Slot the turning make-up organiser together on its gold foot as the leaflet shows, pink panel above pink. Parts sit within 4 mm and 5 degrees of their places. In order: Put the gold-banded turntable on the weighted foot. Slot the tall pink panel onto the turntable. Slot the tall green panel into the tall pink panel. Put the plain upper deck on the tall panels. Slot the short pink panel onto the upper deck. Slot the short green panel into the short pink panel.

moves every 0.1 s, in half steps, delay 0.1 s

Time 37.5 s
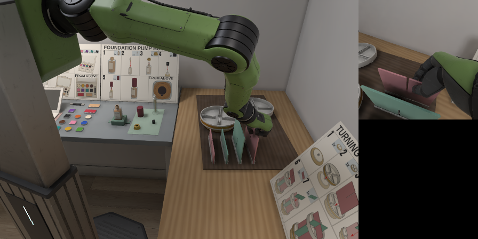C533 R570633434500591541600500499004t515538624i524556626m506558625r490540566e526534371

Rt500499500i500499500m500496501
Rt500500499m500496500
Rt500504499i500497499m500500499
Rt501511497i499495498m500499498r500500499
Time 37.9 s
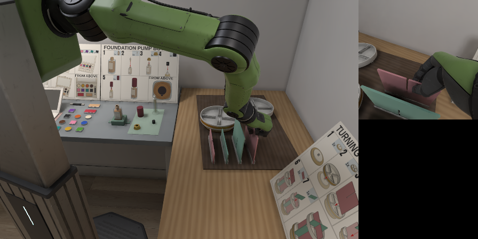C533 R570633434500591541600500499002t515537625i524554626m506554626r490540566e526534371

Rt501516495i498492497m500496497r500500497
Rt502518494i498491497m500493497
Rr500500497
Rt502516494m499493497r500500497
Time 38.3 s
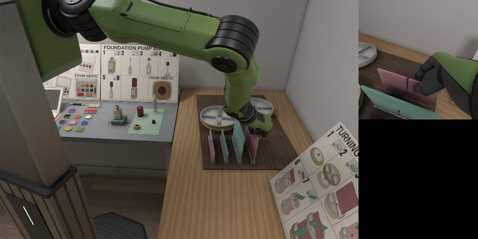C533 R570633434500591541600500499000t515540624i524554626m507554625r490540563e526534371

Ri497490496
Rr500500497
hold
R500498500r500501497
R500490500e500490500
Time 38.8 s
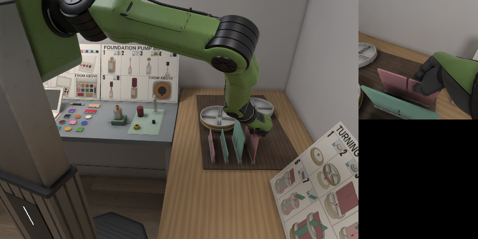C533 R570633434500591541600500499000t515540624i524553626m506554625r490540559e526534371

R500474500e499476499
R499460501r500501499e500462500
R497458500e499460499
R499466499e499468499
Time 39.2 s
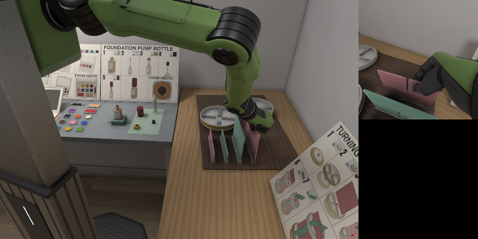C533 R570628434500591541600500499000t515540624i524553626m506554625r490541557e527529371

Rr500501499
R500498500
hold
hold
